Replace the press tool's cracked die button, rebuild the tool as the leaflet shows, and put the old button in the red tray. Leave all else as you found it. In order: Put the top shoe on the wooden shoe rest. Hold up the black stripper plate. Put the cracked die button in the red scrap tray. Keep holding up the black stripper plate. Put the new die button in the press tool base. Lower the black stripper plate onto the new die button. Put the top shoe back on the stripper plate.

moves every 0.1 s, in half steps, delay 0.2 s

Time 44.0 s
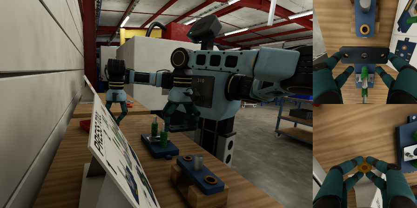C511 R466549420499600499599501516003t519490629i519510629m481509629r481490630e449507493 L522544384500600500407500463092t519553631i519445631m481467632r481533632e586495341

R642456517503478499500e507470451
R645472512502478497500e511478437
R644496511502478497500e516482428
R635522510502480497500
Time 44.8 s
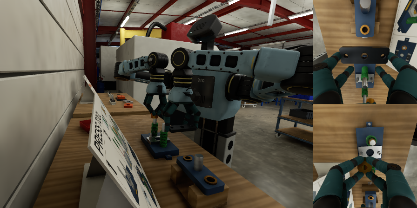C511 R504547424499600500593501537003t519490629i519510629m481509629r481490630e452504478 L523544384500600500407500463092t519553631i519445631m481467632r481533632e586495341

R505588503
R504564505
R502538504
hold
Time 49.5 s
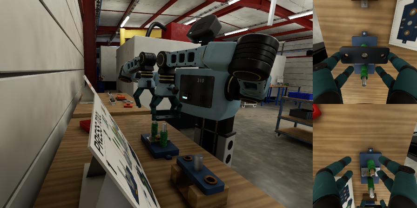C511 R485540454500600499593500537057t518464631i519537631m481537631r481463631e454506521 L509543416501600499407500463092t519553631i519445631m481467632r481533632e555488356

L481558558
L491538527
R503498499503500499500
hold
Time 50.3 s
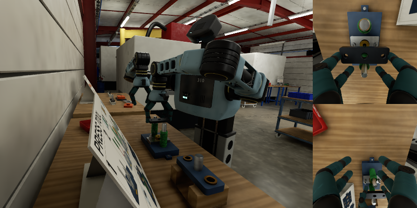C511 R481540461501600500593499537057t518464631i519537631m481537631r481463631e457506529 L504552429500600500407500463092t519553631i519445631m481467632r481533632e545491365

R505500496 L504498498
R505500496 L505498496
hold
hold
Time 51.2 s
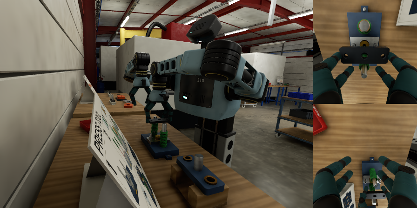C511 R481540460501600500593499537057t518464631i519537631m481537631r481463631e457506529 L504553429500600500407500463092t519553631i519445631m481467632r481533632e545491364

L504552500
L504548500
L503538499499500502500
L504524500
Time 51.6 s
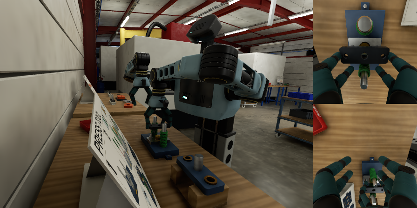C511 R481540460501600500593499537057t518464631i519537631m481537631r481463631e457506529 L504562429501600500408501462092t519553631i519445631m481467632r481533632e544494365

hold
hold
hold
L503498499
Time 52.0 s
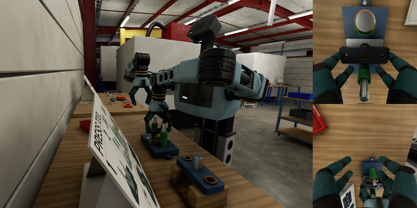C511 R481540460501600500593499537057t518464631i519537631m481537631r481463631e457506529 L504564429500600499408500462092t519553631i519445631m481467632r481533632e543495365

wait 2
L503502499
L503506499
L503508499500502500500
L503510499
L502510501
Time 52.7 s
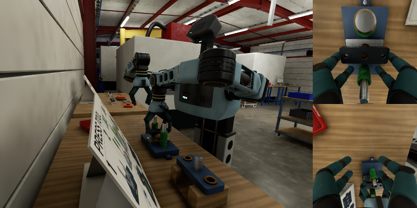C511 R481540460501600500593499537057t518464631i519537631m481537631r481463631e457506529 L504565429500600499407500462092t519553631i519445631m481467632r481533632e543496365

L502510501
L502510501
L503510499
L503510499
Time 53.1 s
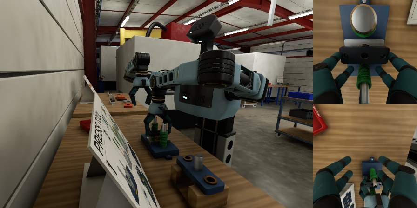C511 R481540460501600500593499537057t518464631i519537631m481537631r481463631e457506529 L504567429500600499407500463092t519553631i519444631m481467632r481533632e543497365

L503510499
hold
hold
hold
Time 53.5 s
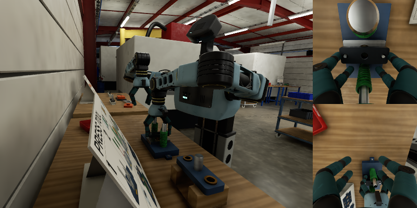C511 R481540460501600500593499537057t518464631i519537631m481537631r481463631e457506529 L504569429500600500407500463092t519553631i519444631m481467632r481533632e542498365

L503502499502500501500t500494501i500509501
Lt500499500i500499500
Lt500502500i500498500m500498500r500502500
Lt500504500i500497500m500495500r500505500
Lt500510500i500491500m500483499r500517499
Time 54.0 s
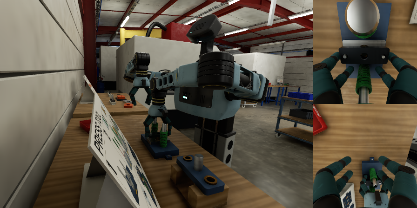C511 R481540460501600500593499537057t518464631i519537631m481537631r481463631e457506529 L504569429500600500407500463096t519554631i519442630m481466632r481533632e543498365

Lt500512500m500474499r500526499
Lt500505500i500495501
Lt500497500i500502501m500487499
L503486499i500506500
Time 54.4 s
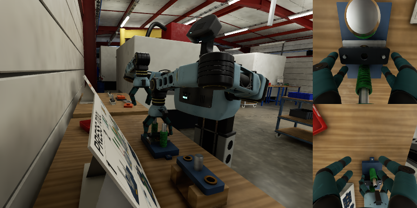C511 R481540460501600500593499537057t518464631i519537631m481537631r481463631e457506529 L504569429500600500407500463111t519566631i519434630m481445632r481555632e543498364

L503462499t500497500i500505500
L509436489i500503500
L517414471
L528418440t500488500i500512500m500512500r500488500
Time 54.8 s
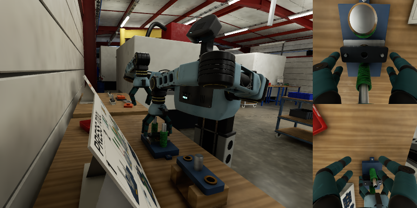C511 R481540460501600500593499537057t518464631i519537631m481537631r481463631e457506529 L504563428500600500407500463105t519561631i519439631m481440631r481560631e544496364

L541440408i500513500
L551466384t500488500i500512500m500512500r500488500
L557482369t500499500i500502500m500501500r500499500
L559490365t500495501i500507501m500507501r500493501
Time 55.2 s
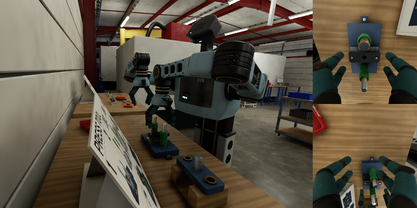C511 R481540460501600500593499537057t518464631i519537631m481537631r481463631e457506529 L509554417499600501407499463082t519549631i519450631m481451631r481549631e555492355

L562492365t500495500i500505500m500505500r500496500
L562492365t500496500m500504500e629514452
L562492365t500501500i500500499m500500499r500501500e632514463
L560492364t500495500i500508500m500507500r500493500
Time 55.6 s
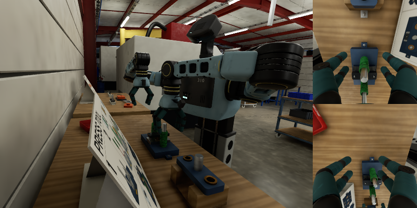C511 R481540460501600500593499537057t518464631i519537631m481537631r481463631e457506529 L519552393499600501407499463071t519544631i519456631m481456631r481545631e575495344

L560494364497500498500t500501500i500501500m500500499r500500499
L559494365t500496500i500507500m500507500r500493500
L557494369t500501500i500497500m500498500r500501500
L552494382i500497500
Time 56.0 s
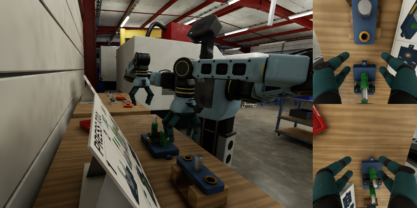C511 R481540460501600500593499537057t518464631i519537631m481537631r481463631e457507529 L526551374499600501407499463067t519543631i519459631m481458631r481542631e595498340

L542496402
L533498431
L518498460
hold
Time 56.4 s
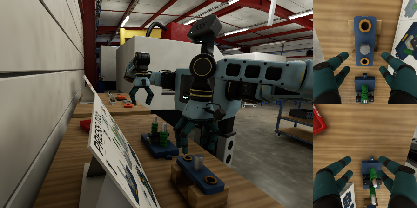C511 R481540460501600500593499537057t518464631i519537631m481537631r481463631e457507529 L533550358499600500407500463069t519543631i519457631m481457631r481543631e608502341

hold
hold
hold
hold
hold
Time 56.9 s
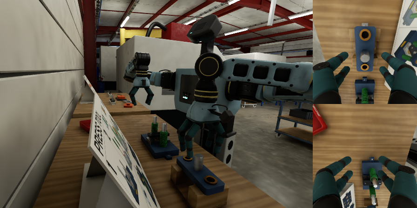C511 R481540460501600500593499537057t518464631i519537631m481537631r481463631e457507529 L534550355500600499407500463070t519543631i519457631m481457631r481543631e609502341

hold
L501500503
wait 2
L501524503
L502550501
L502574501
L504582500e501520498
L504574500e498514499
